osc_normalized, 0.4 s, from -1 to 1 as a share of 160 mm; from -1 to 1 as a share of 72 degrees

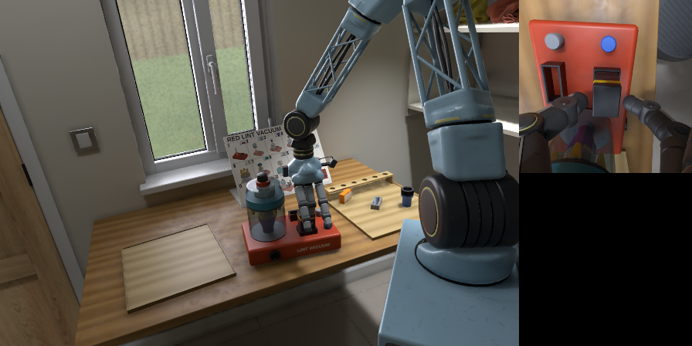R 465 -257 145, 1 0 -100, -58 81 -1, 44, tips 0 -35 175, 30 122 160, 0 33 178, -30 124 158. Base. Camera 119 649 699, 44 -80 -40, -89 -44 -10

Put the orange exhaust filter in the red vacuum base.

[-0.019, -0.148, 0.307, -0.039, 0.037, 0.049, 0.60, 0.000, 0.021, 0.000, 0.000, 0.000, 0.000, 0.000, -0.021, 0.000, 0.000, 0.000, 0.000, 0.000, 0.000, 0.000]
